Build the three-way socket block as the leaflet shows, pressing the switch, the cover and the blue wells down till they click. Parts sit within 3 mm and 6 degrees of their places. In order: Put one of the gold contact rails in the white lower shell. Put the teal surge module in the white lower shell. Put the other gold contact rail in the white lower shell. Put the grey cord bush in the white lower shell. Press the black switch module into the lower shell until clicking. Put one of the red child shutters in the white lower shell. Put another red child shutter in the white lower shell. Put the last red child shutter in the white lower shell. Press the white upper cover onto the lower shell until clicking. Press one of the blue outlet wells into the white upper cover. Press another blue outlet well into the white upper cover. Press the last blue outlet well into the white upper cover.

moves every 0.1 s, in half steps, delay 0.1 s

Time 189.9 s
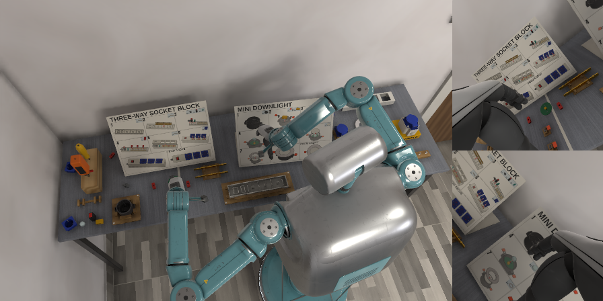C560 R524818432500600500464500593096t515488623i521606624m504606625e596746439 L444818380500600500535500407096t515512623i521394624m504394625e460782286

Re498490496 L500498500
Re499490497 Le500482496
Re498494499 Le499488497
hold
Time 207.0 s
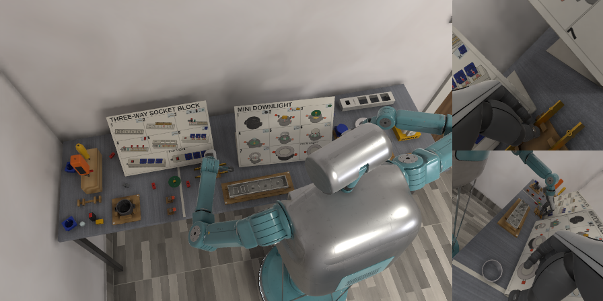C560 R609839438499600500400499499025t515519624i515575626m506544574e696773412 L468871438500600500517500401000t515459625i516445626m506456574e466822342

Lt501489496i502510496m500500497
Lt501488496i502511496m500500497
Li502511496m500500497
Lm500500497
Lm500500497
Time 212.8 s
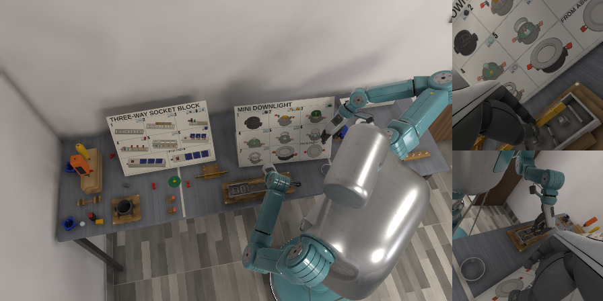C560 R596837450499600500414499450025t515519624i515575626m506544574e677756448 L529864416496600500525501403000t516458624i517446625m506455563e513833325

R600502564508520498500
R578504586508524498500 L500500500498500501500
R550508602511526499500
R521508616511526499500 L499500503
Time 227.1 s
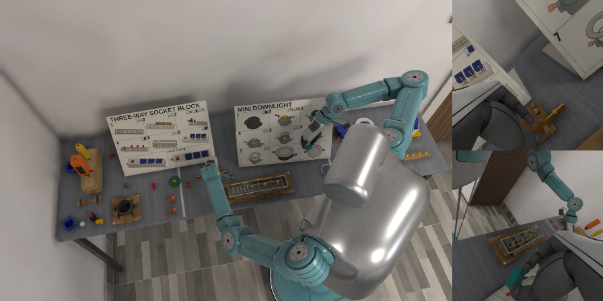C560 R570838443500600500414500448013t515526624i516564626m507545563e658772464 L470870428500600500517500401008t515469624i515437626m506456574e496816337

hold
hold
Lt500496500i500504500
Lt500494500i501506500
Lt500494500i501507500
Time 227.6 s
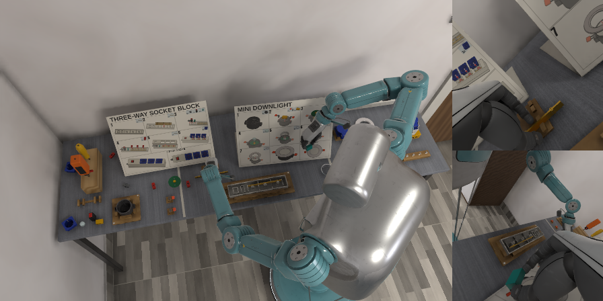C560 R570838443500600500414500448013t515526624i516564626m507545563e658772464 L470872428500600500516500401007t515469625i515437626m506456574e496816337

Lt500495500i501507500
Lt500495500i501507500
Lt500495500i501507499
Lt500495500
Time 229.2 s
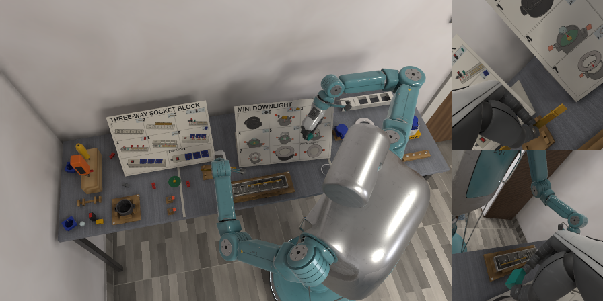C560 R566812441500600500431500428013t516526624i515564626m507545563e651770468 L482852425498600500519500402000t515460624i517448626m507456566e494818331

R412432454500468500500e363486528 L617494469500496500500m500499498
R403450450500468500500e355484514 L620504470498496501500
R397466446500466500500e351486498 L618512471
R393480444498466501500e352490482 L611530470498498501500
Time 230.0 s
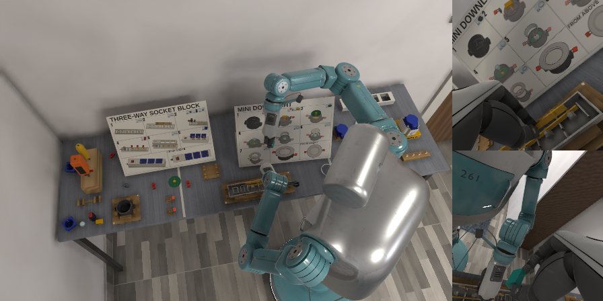C560 R524793420501600500474500403013t516526624i515564626m507545563e590766468 L528859412496600500525501403000t515460624i517448626m507455563e510833323

R409562453501468502500e400524427 L504516500500500500500
R431588464501468502500e424538434
R453604475499468503500e445544443
R475602486499472503500 L500498500t503490496m500500499
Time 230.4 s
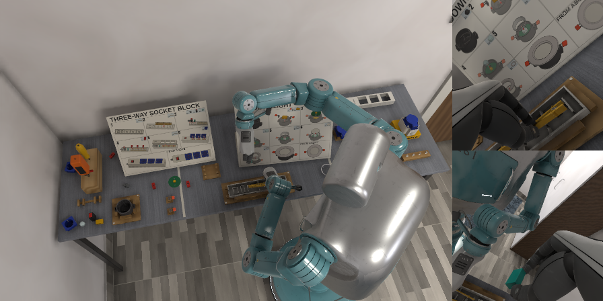C560 R505805410501600500499500400013t516526624i515564626m507545563e568770453 L530864411496600499525500403000t515460624i517448626m507455563e513834322

R488584495501476502500
R497548499t500513497
R500516500500496500500
hold
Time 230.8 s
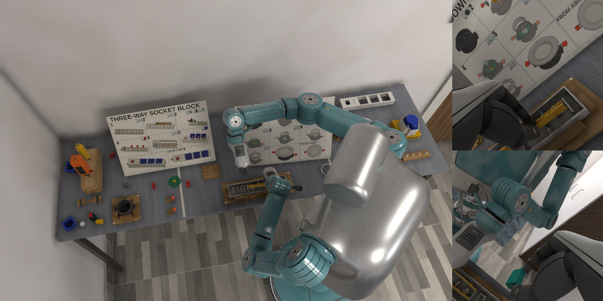C560 R501823408500600500516500401013t516526624i515564626m507545563e562778446 L530864411496600499525500403000t515460624i517448625m507455563e513834322

hold
L500504500506496499500
L500508500512490498500
L502510499
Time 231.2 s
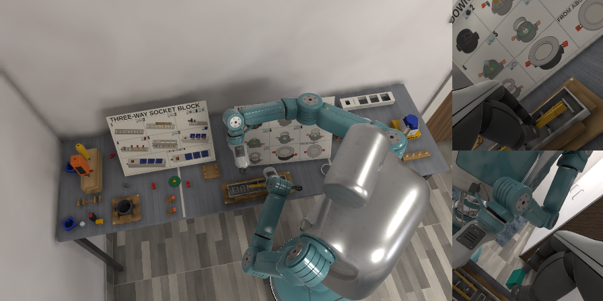C560 R501823409500600499516499401013t515526624i515564626m507545563e562778446 L530864411496600501526502404000t515460624i517448625m507455563e513834321

L500514500
L500514500
L500512500
L500508500
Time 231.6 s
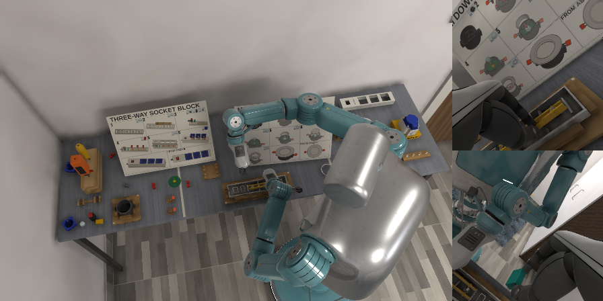C560 R501823409500600500516499401013t515526624i515564626m507545563e562778446 L530867412497600505529505405000t515460624i517448625m507455563e514836318

L500506500
L497502499
L495500498
hold
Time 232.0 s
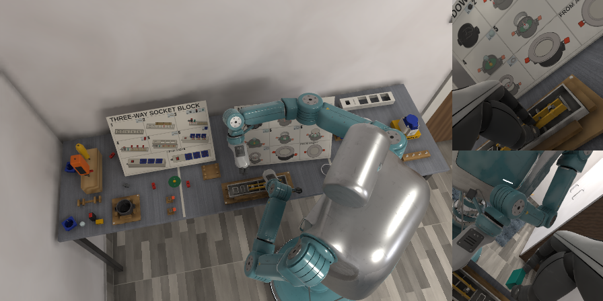C560 R501823409500600500516499401013t515526624i515564626m507545563e562778446 L530868411497600504529505405000t515460624i517448625m507455563e515836318

hold
hold
R500528500499500507500 L501500502t501494498i501506498
R500560500499500512500 Lt501500500i500501500
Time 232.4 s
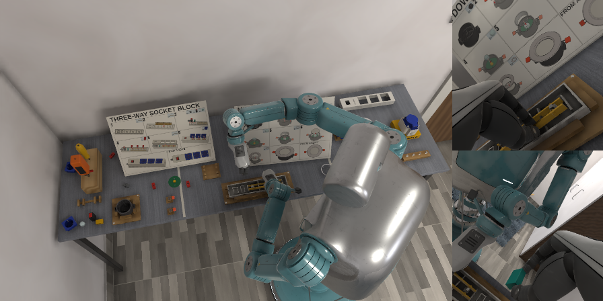C560 R501823409499600500516500401013t515526624i515564626m507545563e562778446 L529868411497600505529505405000t515460624i517448625m507455563e514836318

R503586501497500515500 Lt500501500i500499500
R503598501496500518500e528552514 Lt500502500i500499500
R503604501497500520500e531554511 Lt500502500i500498500
R503602501497500520500e530556505 Lt500502500
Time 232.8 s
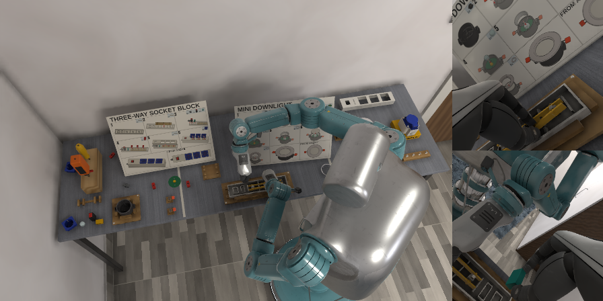C560 R501843409488599498516500401013t515526624i515564626m507545563e567788448 L529868412497600505529505405000t515462624i517446626m507455563e514836318

R503588501498500517500 Lt500502500
R503570501499502514500 Lt500502500
R500540500
R500514500499500503500 L500494500t501503500i500499499
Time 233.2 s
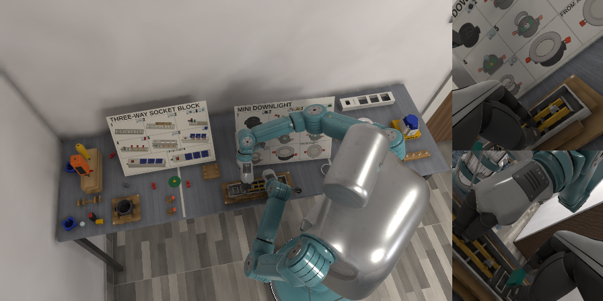C560 R501860409476597497516500401013t515526624i515564626m507545563e573799448 L529868412497600505529505405000t515463623i517445626m507455563e514836318

R500500500 L500464500
L500430500m500500501
L498402496500494500500t499499501i499497501m500500502
L494386492499490498500m500501507e483480545
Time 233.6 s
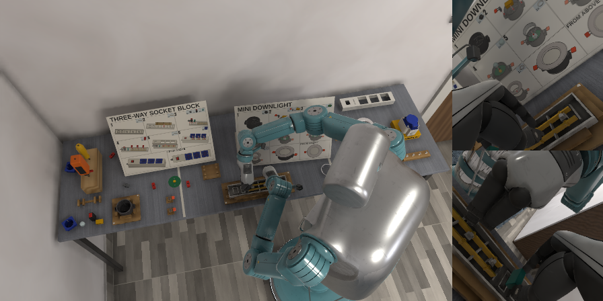C560 R501861409476597496516500401013t515526624i515564626m507545563e573800448 L529858411497600505530505405001t516466623i517444625m507455563e513835320

L486384482499488498500m500501505e469470544
L478396467499490498500m500502505e438452533
L459428440497488499500m500502504e426456490
L439466419497488499500e440476443
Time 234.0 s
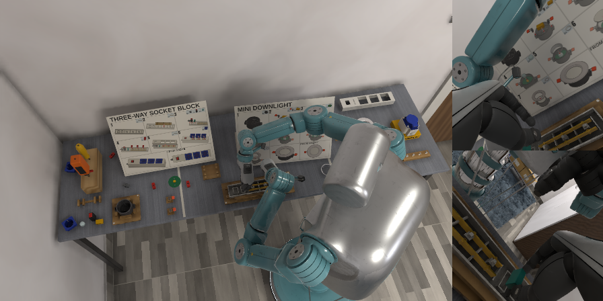C560 R501861409476597496516500401013t515526624i515564626m507545563e573800448 L525835406498600505537505407000t515464624i516442626m507457570e506828328

L425494411497488499500m500500502e457490407
L417508413496488497500m500499502
L409512424497488499500
L405514428499488498500
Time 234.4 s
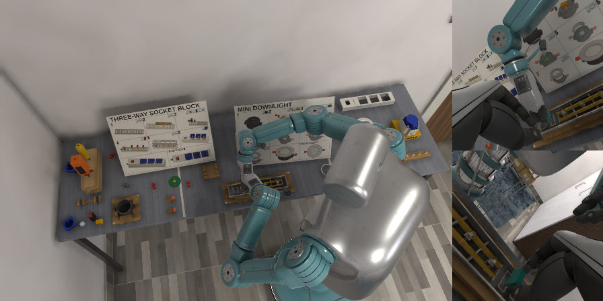C560 R501860409476597496516500401013t515526624i515564626m507545563e573800448 L509833388499600503546503411000t515464624i516442626m507458573e495825311

L402514432499488498500m500499501
L400512436497488499500
L399510438498488501500e497464413
L397508439498488501500e500462420
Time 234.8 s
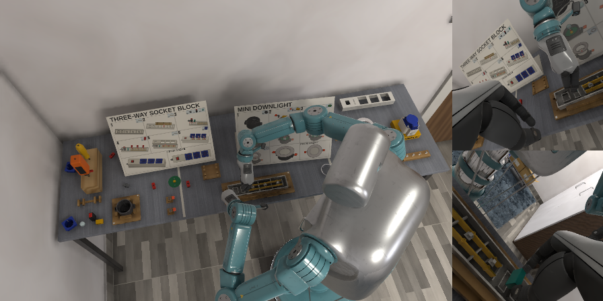C560 R501860409476597496516500401013t515526624i515564626m507545563e573800448 L487836374499600502553502416000t515464624i516442626m507457574e491818288

L398508437499488498500e499458430
L398506437499488498500
L399506438498488501500
L400504440498490501500
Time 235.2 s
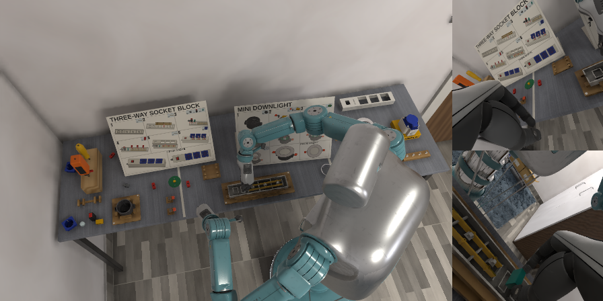C560 R501861409476597496516500401013t515526624i515564626m507545563e573800448 L465838360500600501561501420000t515464624i516442626m507457574e491809272

L413504447500490500500
L430502458500492500500
L462500475
L487500493498498501500
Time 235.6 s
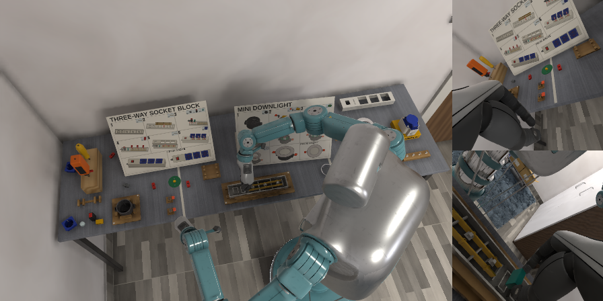C560 R501861409476597496516500401013t515526624i515564626m507545563e573800448 L447838350500600501565500424000t515464624i516442626m507457574e490802265

L500502500
Rt499513497i502486496
hold
R496502497500494500500
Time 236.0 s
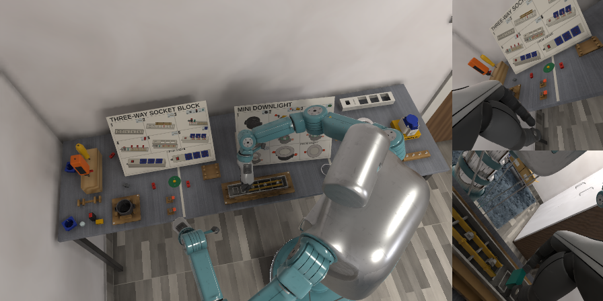C560 R501861409476597496516500401013t514526624i515564626m507545563e573800448 L447838350500600500566500425000t515464624i516442626m507457574e490802265

R495506496500490500500
R496512497 L500500500
R499516498t502513497
R500512500
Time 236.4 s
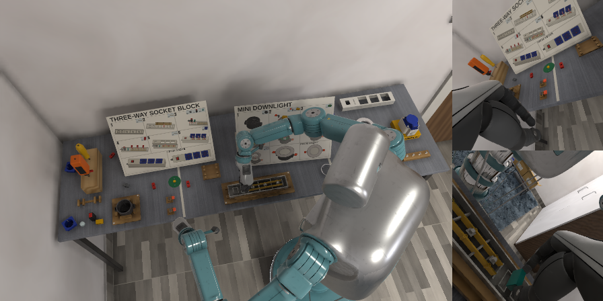C560 R501862408476597495520500402013t513526624i515564626m507545563e571800446 L447838350500600500566500425000t515464624i516442626m507457574e490802265

hold
hold
hold
R501496502497504499500
R503492501495508498500
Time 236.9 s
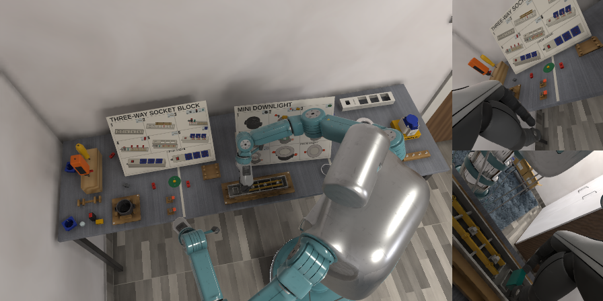C560 R501863408476597495520500402013t514526624i515564626m507545563e571801446 L447838350500600500566500425000t515464624i516442626m507457574e490802265

R503498501
R500506500
R499506498500502500500t503514497i502487496
hold
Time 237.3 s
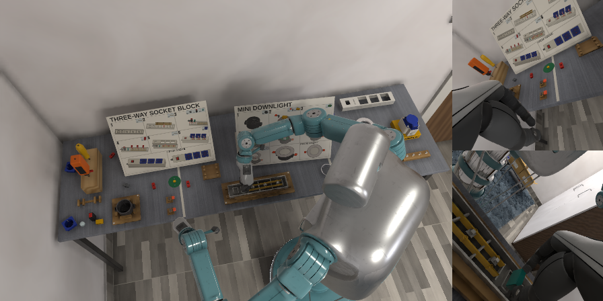C560 R501863408476597494516498401013t514526624i515564626m507545563e572801446 L447838350500600500566500425000t515464624i516442626m507457574e490802265

hold
R501502502500498500500
R498504501500496500500
R498506501500496500500
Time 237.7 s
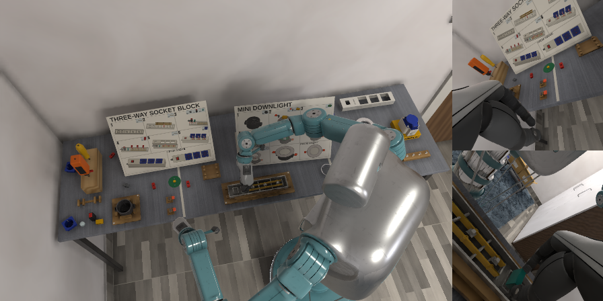C560 R501864408476597494517498401013t515526624i515564626m507545563e572802446 L447838350500600500566500425000t515464624i516442626m507457574e490802265

R500506500
R502506499
R500504500
R500504500
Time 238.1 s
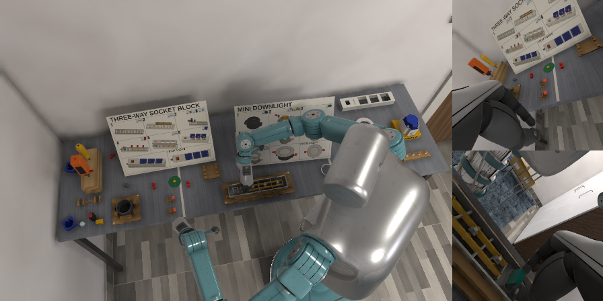C560 R501865408476597493518498402013t515526624i515564626m507545563e572802445 L447838350500600500566500425000t515464624i516442626m507457574e490802265

R500504500
R500506500
R500506500
hold
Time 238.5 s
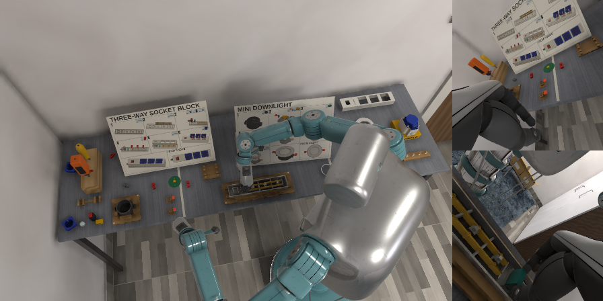C560 R501865408476597493518498402013t514526624i515564626m507545563e572802445 L447838350500600500566500425000t515464624i516442626m507457574e490802265

hold
R503494501
R503484501
R500486500
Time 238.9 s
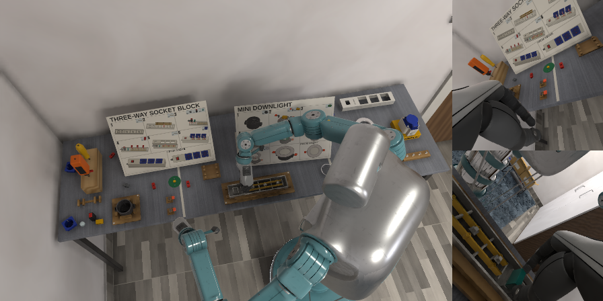C560 R501865408477597494518498402013t515526624i515564626m507545563e572802445 L447838350500600500566500425000t515464624i516442626m507457574e490802265

hold
hold
R498494501500498500500
R498492501500494500500
R497498499
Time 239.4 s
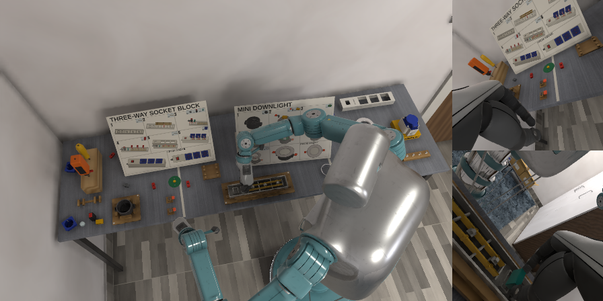C560 R501863408477597493518498402013t515526624i515564626m507545563e572801446 L447838350500600500566500425000t515464624i516442626m507457574e490802265

R497506499
R500506500
hold
hold
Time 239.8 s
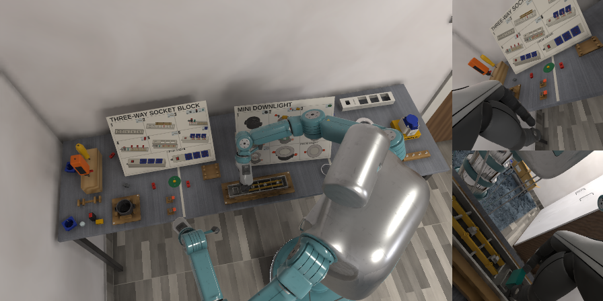C560 R500863408477597493520498402013t515526624i515564626m507545563e571801445 L447838350500600500566500425000t515464624i516442626m507457574e490802265

hold
R500504500
R500506500
R499506498
R499506498
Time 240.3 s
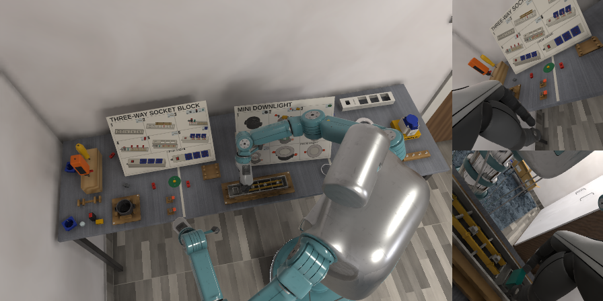C560 R501864408477597493520498402013t515526624i515564626m507545563e571802445 L447838350500600500566500425000t515464624i516442626m507457574e490802265

hold
R502504499
R502504499
R501504502
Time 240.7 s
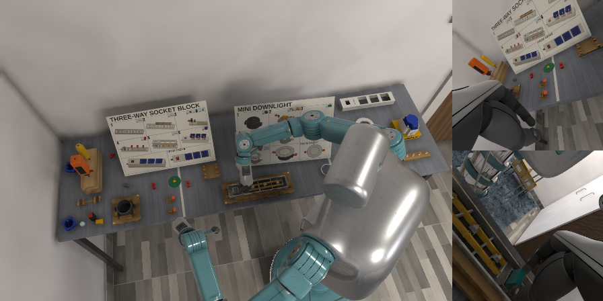C560 R500865408477597493520498402013t515526624i515564626m507545563e571802444 L447838350500600500566500425000t515464624i516442626m507457574e490802265

R501506502
R500506500
R500506500
hold
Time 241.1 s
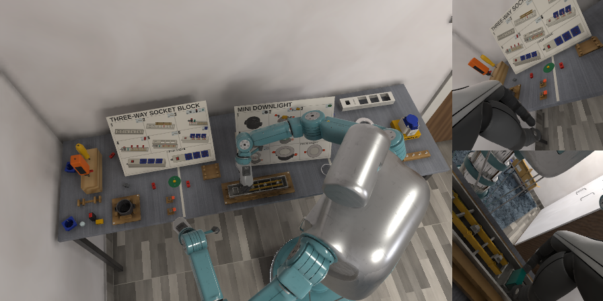C560 R501865408476597493520498402013t515526624i515564626m507545563e571802444 L447838350500600500566500425000t515464624i516442626m507457574e490802265

hold
R501496502e498490505
R501486502
R500486500
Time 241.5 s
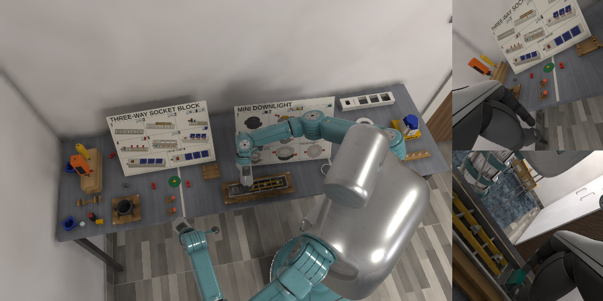C560 R501865408477597493520498402013t515526624i515564626m507545563e571802445 L447838350500600500566500425000t515464624i516442626m507457574e490802265

hold
hold
hold
R498502501
R498506501
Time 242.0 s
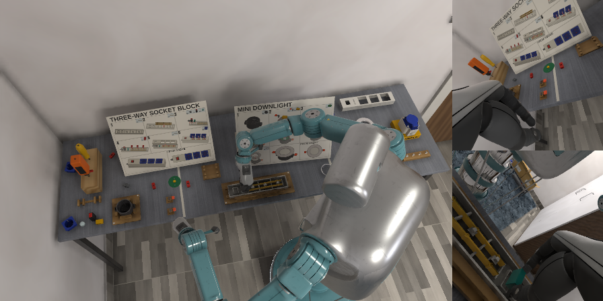C560 R501863408477597493520498402013t515526624i515564626m507545563e571801445 L447838350500600500566500425000t515464624i516442626m507457574e490802265

R499506498
R500506500
R500506500
R500504500
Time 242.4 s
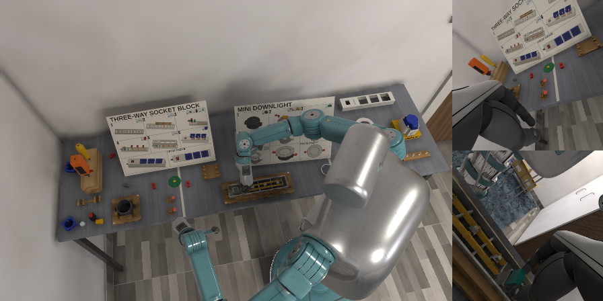C560 R501865408477597493520498402013t515526624i515564626m507545563e571801445 L447838350500600500566500425000t515464624i516442626m507457574e490802265

R500502500
R500504500
R500506500
R500506500
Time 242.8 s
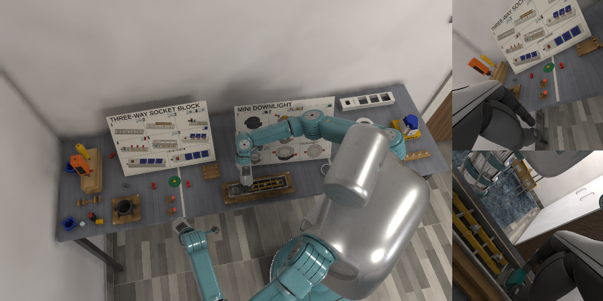C560 R500865408477597493520498402013t515526624i515564626m507545563e571801444 L447838350500600500566500425000t515464624i516442626m507457574e490802265

hold
hold
R501494502
R501486502
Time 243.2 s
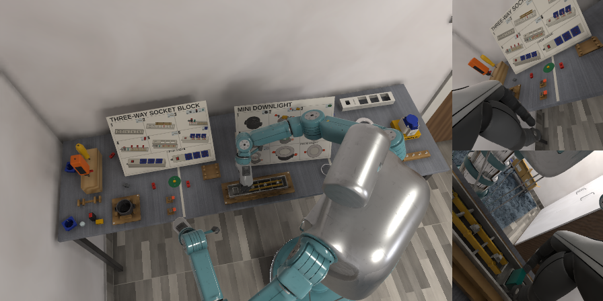C560 R500865408477597493520498402013t515526624i515564626m507545563e570802444 L447838350500600500566500425000t515464624i516442626m507457574e490802265

R500486500
hold
hold
hold
R500504500
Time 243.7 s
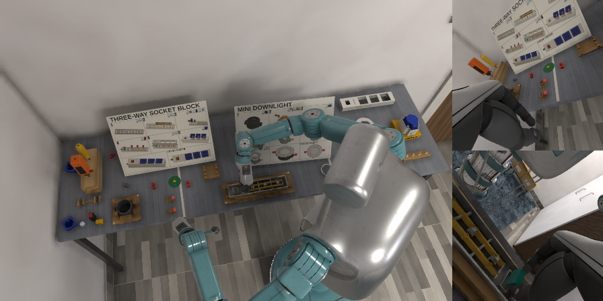C560 R501863408477597493520498402013t515526624i515564626m507545563e571801445 L447838350500600500566500425000t515464624i516442626m507457574e490802265

R500506500
R500508500
R500506500
R500506500
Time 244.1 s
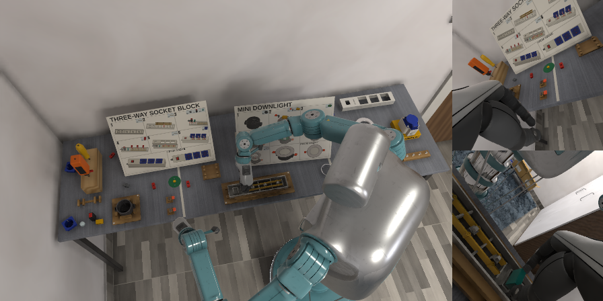C560 R501864408477597493520498402013t515526624i515564626m507545563e571801445 L447838350500600500566500425000t515464624i516442626m507457574e490802265

hold
R500504500
R500504500
R500504500
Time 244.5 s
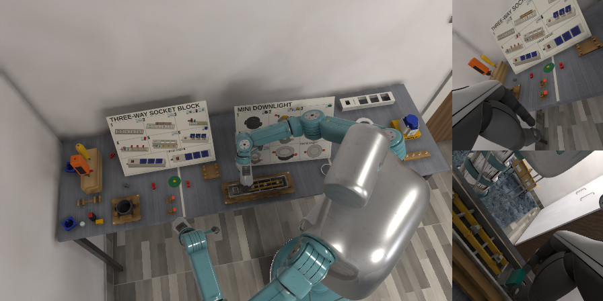C560 R501865408477597493520498402013t515526624i515564626m507545563e571802444 L447838350500600500566500425000t515464624i516442626m507457574e490802265

R500504500
R500504500
hold
hold
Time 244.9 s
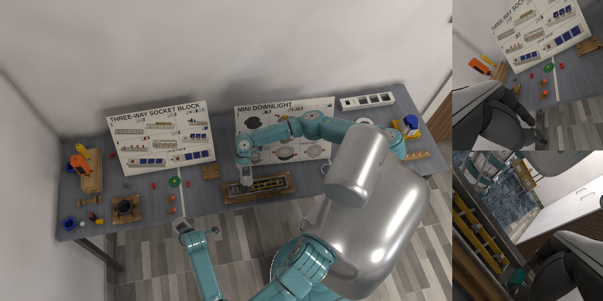C560 R501866408477597493520498402013t515526624i515564626m507545563e571802444 L447838350500600500566500425000t515464624i516442626m507457574e490802265

hold
Lt500502500i500497500m500500501
Lt500512502i500486502m499499512
Lt500528503i499470502m498486535
Lt500540500i502461499m497463546
Lt500536496i503467496m498443536
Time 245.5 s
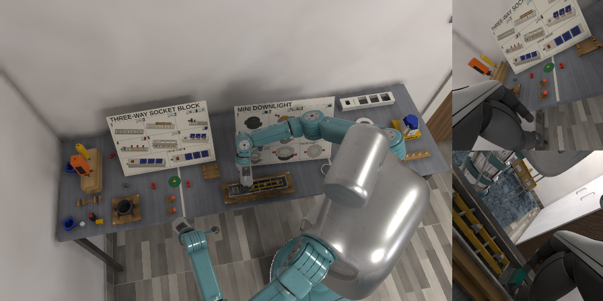C560 R501866408477597493520498402013t515526624i515564626m507545563e571802444 L447838350500600500566500425020t515476627i515427628m506455590e490802265

Lm500458516
Li504493498m501473502
Lm500488499
hold
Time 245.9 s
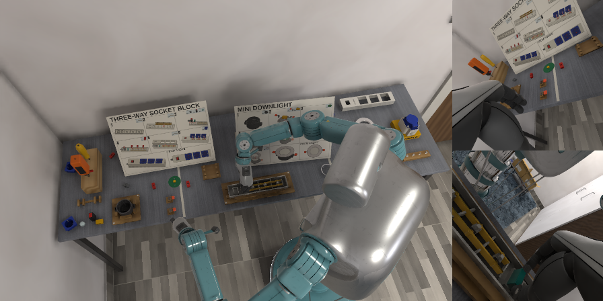C560 R501866408477597493520498402013t515526624i515564626m507545563e571802444 L447838350500600500566500425096t515510624i518395624m504403626e490802265

Rt500513496 Lm500497500
hold
hold
hold
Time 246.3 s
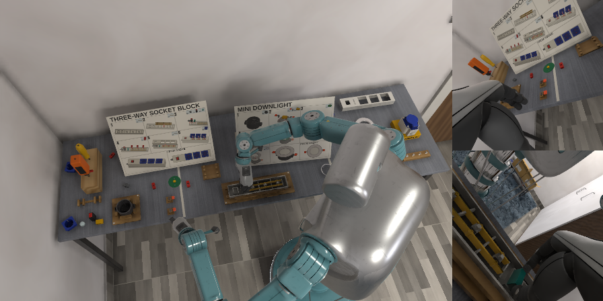C560 R501866408477597493520498402013t515526624i515564626m507545563e571802444 L447838350500600500566500425096t515512623i521395624m504394625e490802265

hold
hold
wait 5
Rt501509498i501491497 L503492530500484500500t500491502i500508501m500504500
Rt500502500i500498500 L506484562500466500500t500486502i500513501m500509500
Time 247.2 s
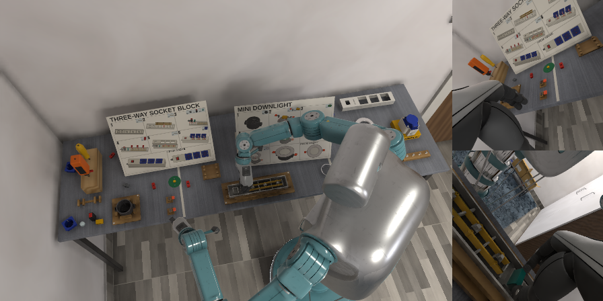C560 R501866408477597493520498402013t514526624i515564626m507545563e571802444 L447838350500600500567500426096t515512623i521395624m504394625e490802265

Rt500499500i500501500 L509478584500456500500t500485501i500514501m500512500
Rt500499500i500501500 L511476592500452500500t500489500i500512500m500512500
Rt500498500i500502500 L510474595500450500500t500491500i500512500m500512500
Rt500498500i500502500 L511474596500448500500t500489500i500511500m500512500
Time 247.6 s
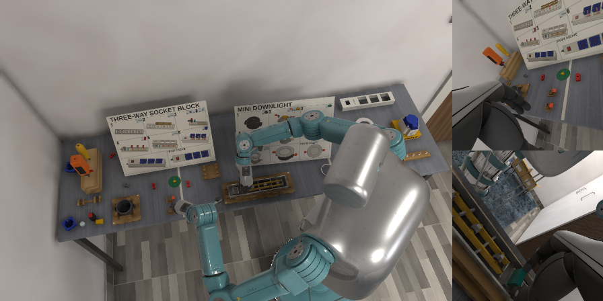C560 R501866408477597493520498402016t514524624i515566626m507545563e571802444 L449833369501600500588500452070t515495625i521413626m504408625e486811286

Rt500494500i500508500m500500502 L511474596498448501500t500488500i500512500m500512500
Rt500493500i500506500m500500504 L510474595498450501500t500490500i500510500m500512500
Rt501493500m500500506 L510476595501450502500t500491500i500506500m500511500
Rt501497500m500500506 L512476594501450502500t500498500i500503500m500505500
